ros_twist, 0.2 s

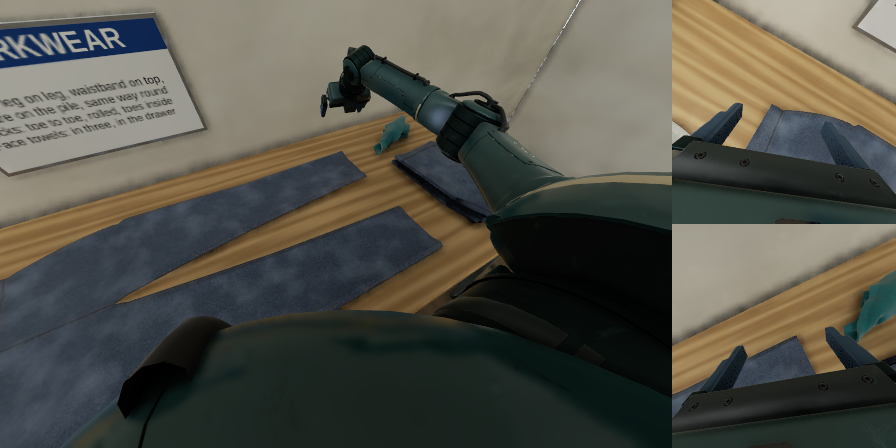R 729 -422 1022, 65 -17 -74, -24 -97 1, 110. L 657 532 1019, 59 19 -79, 30 -95 0, 110. Base. Head -30 50. Camera 96 -38 1335, 56 -32 -77, -50 -87 0

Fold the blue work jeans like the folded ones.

right_twist: {linear: {x: 0.000, y: -0.001, z: -0.091}, angular: {x: 0.00, y: 0.00, z: 0.00}}
right_gripper: {position: 0.110}
left_twist: {linear: {x: 0.000, y: -0.001, z: -0.093}, angular: {x: 0.00, y: 0.00, z: 0.00}}
left_gripper: {position: 0.110}
cmd_vel: {linear: {x: 0.000, y: 0.000}, angular: {z: 0.00}}
head: {pan: 0.00, tilt: 0.00}
